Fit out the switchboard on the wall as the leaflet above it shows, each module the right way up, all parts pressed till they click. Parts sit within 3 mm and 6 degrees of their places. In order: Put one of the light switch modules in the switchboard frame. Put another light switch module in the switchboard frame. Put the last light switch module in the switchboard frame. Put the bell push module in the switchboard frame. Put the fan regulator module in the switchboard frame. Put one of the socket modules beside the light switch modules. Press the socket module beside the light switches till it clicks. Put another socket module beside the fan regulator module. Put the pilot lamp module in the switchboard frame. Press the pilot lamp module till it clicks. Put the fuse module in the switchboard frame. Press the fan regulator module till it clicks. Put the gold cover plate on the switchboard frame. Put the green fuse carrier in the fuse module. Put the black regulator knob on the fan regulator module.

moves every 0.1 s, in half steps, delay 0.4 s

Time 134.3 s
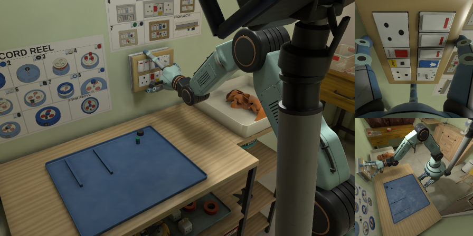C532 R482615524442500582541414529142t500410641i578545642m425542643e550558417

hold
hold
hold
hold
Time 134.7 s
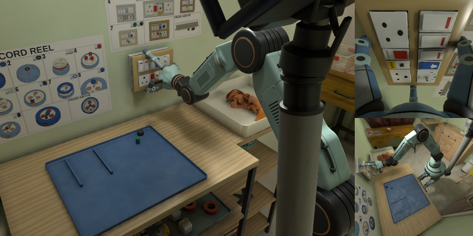C532 R481615525442500581541414530142t500409641i577546642m425541644e550559418

R495500503t500507504i491494505m508496504
R501500495t500499500i500500501m500500501
R504500491t500498499i502501499m498501499
R505500490t500496496i503501497m497502497
Ri503501497
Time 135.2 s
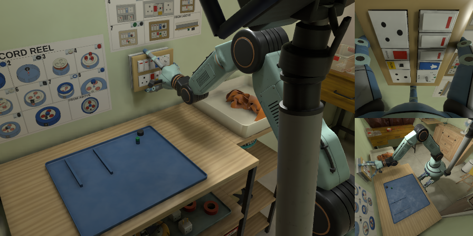C532 R481615525442500582541414530142t500409641i576547642m425541644e550559418

R502500496t500498498
R504500495i503500499m496503497
R508498490i502500499m496504497
R513498483i502499499m496504497
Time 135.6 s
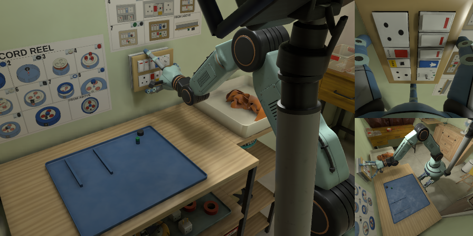C532 R482615524443500582541414529142t500405638i579548640m423543642e550558417

R515502479
R518500475
R519498474
R513500483
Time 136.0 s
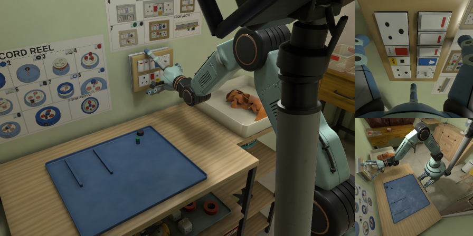C532 R483614522443500582542414529142t500404637i582549638m419546639e551557416

R504500495
hold
hold
R509504472492500495500t500504504i496498504m504498504
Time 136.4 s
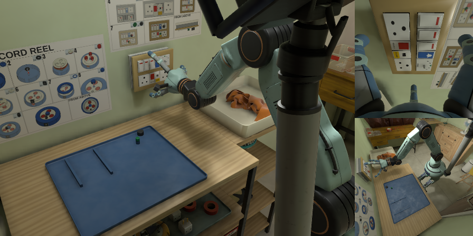C532 R487615517443500582542414529142t500404637i583548638m417548638e553553413

R515508440482498490500t500510507i491495507m510495507
R503516419465496481500t500511507i490494507m511494507
R485526418450496474500t500511506i489494506m511493506
R473528425445496470500t500508503i490494503m509494503
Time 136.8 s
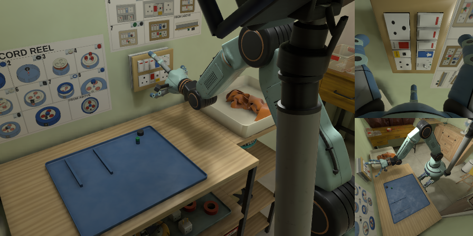C532 R488615516443501582541414530142t500404637i583548638m417548638e553553413

R468528435445496468500t500506502i492495502m509495502
R464530445444496466500t500505501i488493501m511494501
R462534448444496466500t500505500i489494500m510494500
R461538451444498461500t500507500i490494500m509495500
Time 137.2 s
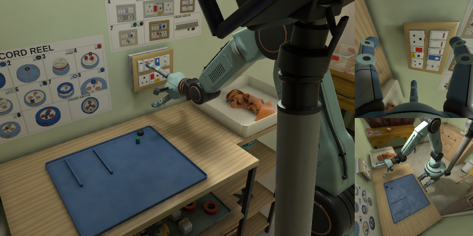C532 R487620499443532576528421555142t500417646i572542645m429541646e559544400

R458540453445500459500t500510500i490494500m509495500
R457546456445500459500t500510500i490494500m510495500
R456552459447500459500t500509500i490494500m510494500
R458562462453498461500t500508500i490494500m509494500
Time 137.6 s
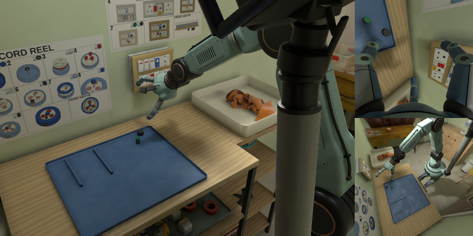C532 R480628486455572553509444583123t500425647i558533647m442533647e559542395

R462568467458498462500t500508500i490494500m510494500
R472568477469500472500t500509500i490494500m510494500
R486558488482500485500t500510500i490494500m510494500
R496534493491500494500t500510500i489494500m511494500
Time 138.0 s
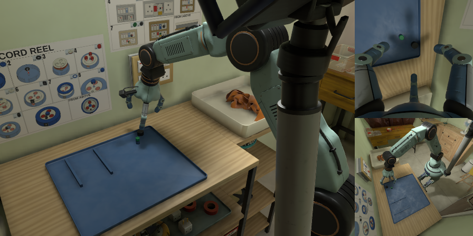C532 R472639476482596520497479598098t500437647i546527647m453527647e545552405

Rt500509500i489494500m511494500
Rt500511500i489494500m511494500
Rt500512500i489494500m511494500
Rt500513500i495497500m505497500
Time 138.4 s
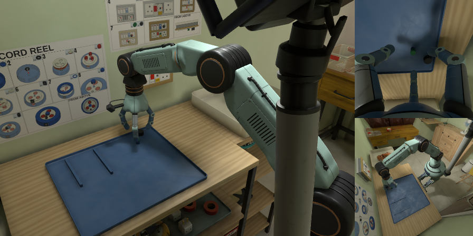C532 R467652471499600500494500600072t500448647i534520647m465520647e531570414

Rt500513500i495497500m505497500
Rt500513500m504498500
Rt500503499i496498499m505497499
R500502500t500502499i499499499m502499499
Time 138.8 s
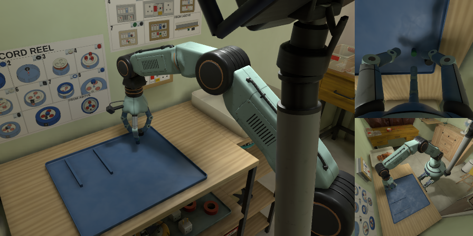C532 R467652471500600500494500600043t500462647i522513647m477513647e530571415

R500510500t500504498i496498498m504498498
R500522500t500511497i491495496m509495496
R500526500500498500500t500514496i485492493m515491493
R500524500t500498502i504502502m496502502
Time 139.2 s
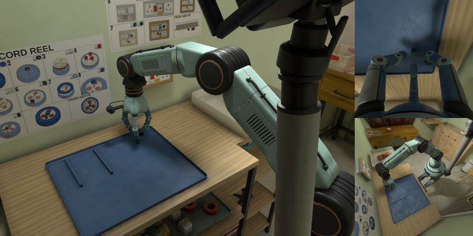C532 R467652471500600500494500600029t500474647i518510646m482510647e530571415

R500520500t500495503
R502512499m490506504
R500506500
hold
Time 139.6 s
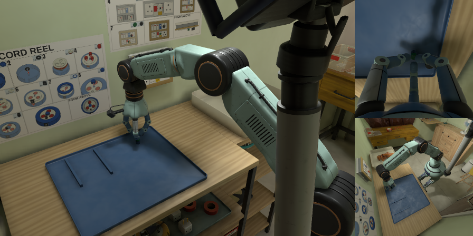C532 R467657471500600500493500600006t500485643i508505642m492504642e530572415

hold
hold
hold
Rt500506500i496498500m504498500
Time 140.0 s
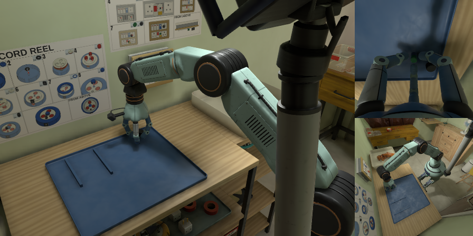C532 R467659471500600500493500600026t500479647i518510647m482510646e529573416

hold
Rt500506500i495497500m504498500
Rt500506500i495497500m504497500
Rt500505500i495497500m504497500
Rt500506500i495497500m504497500
Rt500503499i497498499m503499499
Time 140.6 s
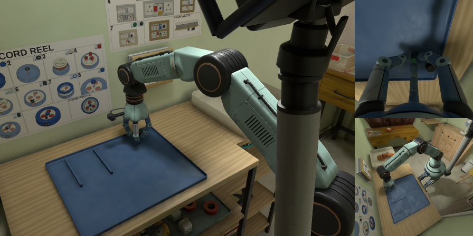C532 R467659471500600500493500600018t500484647i515509647m485509647e529573416

R500500500t500509495i489494493m510494494
Rt500514491i482490487m517490488
Rt500517490i479488485m520488486
hold
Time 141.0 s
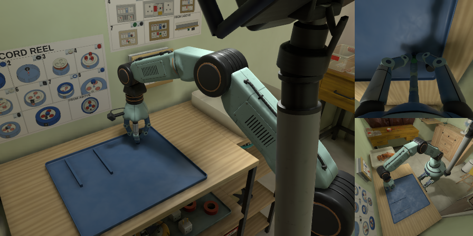C532 R467659471500600500493500600011t500487648i512507648m487507648e529573416

Ri481489487m519489487
hold
hold
hold
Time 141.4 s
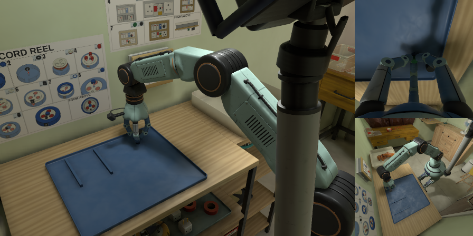C532 R467659471500600500493500600008t500489646i511506646m488506646e529573416

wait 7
R500494500
R500490500
R500484500
R503476501
R507462503504502502500
R511450507510502508500
R520444514518500517500
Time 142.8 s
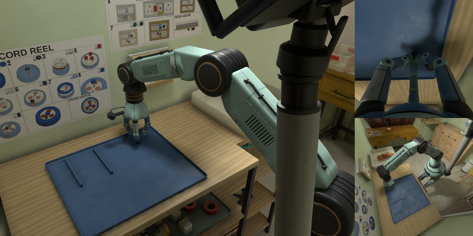C532 R467658471500600500494500600008t500489646i511506646m488506646e529572416

R527446521526500524500
R531452524531500528500
R533458524534500529500m519490488
R534464526536500529500
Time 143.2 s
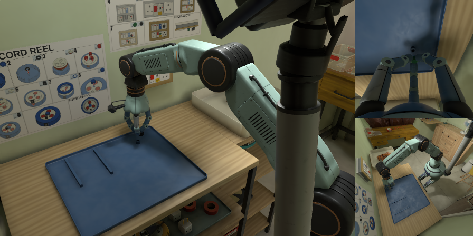C532 R468650472497600503494496600008t500489646i511506646m488506646e532567413

R534468529540500532500
R534470529542500531500
R533472531542500531500
R533474536545500531500
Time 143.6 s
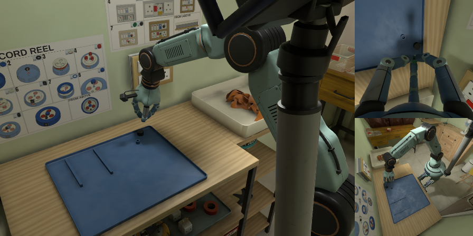C532 R474640477477594525497474596008t500489646i511506646m488506646e546551405

R535476542549500531500
R536474548552502532500
R537474557555504532500
R530476573557504533500
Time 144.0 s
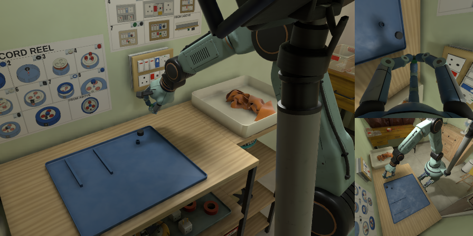C532 R481632485457574551507446584008t500489646i511506646m489507646e557543397

R522478583559504532500
R504486577545502524500
R491494562528502516500
R486498539514502508500
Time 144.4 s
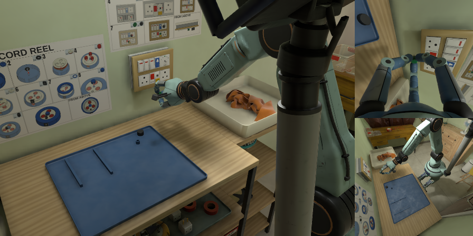C532 R488626495444538573524423559008t500489646i511506646m489507646e559543398

R490500518
R495500508
R496500505
R496502505
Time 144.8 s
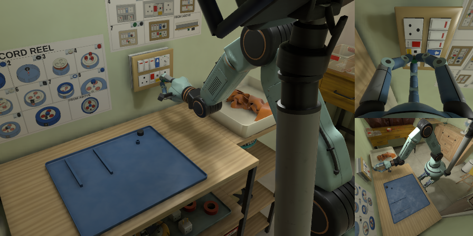C532 R490621511441503581539414532008t500489646i511506646m489507646e553553413

hold
hold
R500498500
hold
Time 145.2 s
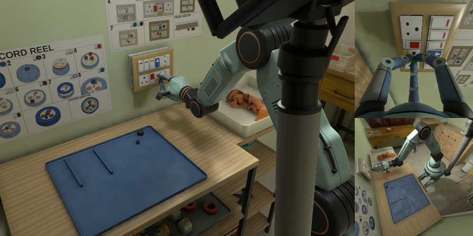C532 R488621514442500581540413529008t500489646i511506646m489507646e552555415

hold
hold
R500502504504496502500
R500502507505494504500
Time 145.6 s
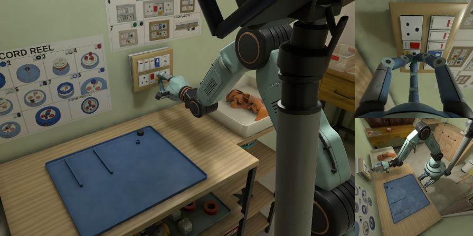C532 R488621515442500581540413529008t500489646i511506646m489507646e552555415

R498502508504496502500
R497500507
R496500505
R496500505
R495500508
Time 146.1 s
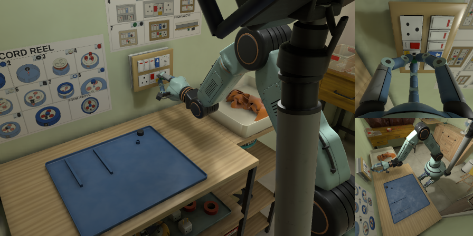C532 R488621515440498580541413529008t500489646i511506646m489507646e552556416

R494500509
R494500509
R494500509
hold
